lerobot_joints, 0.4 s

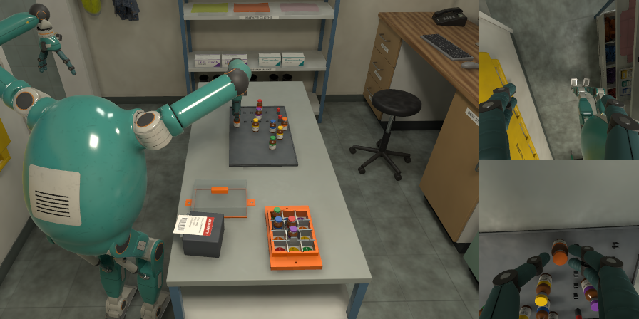R joints -53 136 65 79 115 -74 4, 527 -398 919, 0 1 -100, 97 26 1, 27, tips 0 -23 146, 12 22 147, -12 22 147. L joints 159 102 -105 111 -60 107 -48, 376 355 1126, 0 0 -100, 0 -100 0, 126, tips 0 75 145, 12 -74 147, -12 -74 147. Torso joints 415. Base. Camera -884 -760 1772, 77 19 -61, 24 -97 0
{"right_j1.pos": -52.9, "right_j2.pos": 136.4, "right_j3.pos": 64.7, "right_j4.pos": 79.0, "right_j5.pos": 115.4, "right_j6.pos": -74.2, "right_j7.pos": 3.5, "right_grip.pos": 22, "right_thumb_x.pos": 0.0, "right_thumb_y.pos": -22.7, "right_thumb_z.pos": 145.9, "right_index_x.pos": 11.5, "right_index_y.pos": 21.6, "right_index_z.pos": 146.9, "right_middle_x.pos": -11.5, "right_middle_y.pos": 21.9, "right_middle_z.pos": 146.6, "left_j1.pos": 158.6, "left_j2.pos": 102.2, "left_j3.pos": -105.4, "left_j4.pos": 111.4, "left_j5.pos": -60.2, "left_j6.pos": 107.4, "left_j7.pos": -48.4, "left_grip.pos": 100, "left_thumb_x.pos": 0.0, "left_thumb_y.pos": 75.1, "left_thumb_z.pos": 145.5, "left_index_x.pos": 11.5, "left_index_y.pos": -74.1, "left_index_z.pos": 146.5, "left_middle_x.pos": -11.5, "left_middle_y.pos": -74.1, "left_middle_z.pos": 146.5, "t1.pos": 415.2, "forward.pos": 0.0, "left.pos": 0.0, "turn_left.pos": 0.0}

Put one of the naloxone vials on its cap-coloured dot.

{"right_j1.pos": -52.9, "right_j2.pos": 136.3, "right_j3.pos": 64.6, "right_j4.pos": 79.2, "right_j5.pos": 115.3, "right_j6.pos": -74.2, "right_j7.pos": 3.6, "right_grip.pos": 12, "right_thumb_x.pos": 0.0, "right_thumb_y.pos": -16.7, "right_thumb_z.pos": 145.9, "right_index_x.pos": 11.5, "right_index_y.pos": 15.6, "right_index_z.pos": 146.9, "right_middle_x.pos": -11.5, "right_middle_y.pos": 16.9, "right_middle_z.pos": 146.7, "left_j1.pos": 158.5, "left_j2.pos": 102.2, "left_j3.pos": -105.5, "left_j4.pos": 111.4, "left_j5.pos": -60.2, "left_j6.pos": 107.4, "left_j7.pos": -48.4, "left_grip.pos": 100, "left_thumb_x.pos": 0.0, "left_thumb_y.pos": 75.1, "left_thumb_z.pos": 145.5, "left_index_x.pos": 11.5, "left_index_y.pos": -74.1, "left_index_z.pos": 146.5, "left_middle_x.pos": -11.5, "left_middle_y.pos": -74.1, "left_middle_z.pos": 146.5, "t1.pos": 415.2, "forward.pos": 0.0, "left.pos": 0.0, "turn_left.pos": 0.0}
